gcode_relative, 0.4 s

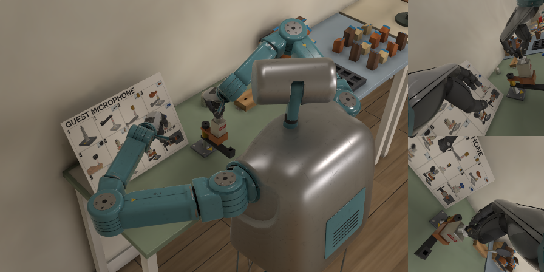R 457 -108 224, 1 -32 -95, 100 -1 1, 4, tips 15 37 124, 24 56 125, 6 57 125. L 506 98 223, 9 -45 -89, -75 56 -36, 37, tips 15 -20 125, 24 -73 125, 6 -73 125. Base. Camera -507 873 1379, 53 -50 -68, -69 -72 0

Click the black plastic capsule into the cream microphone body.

T1 G91 G1 X-0.7 Y-0.3 Z-8.7 A0.0 B0.0 C0.0 S0.0
T1 M100 (thumb) 0.7 0.9 -1.1
T2 G91 G1 X0.0 Y0.0 Z0.0 A0.0 B0.0 C0.0 S36.7
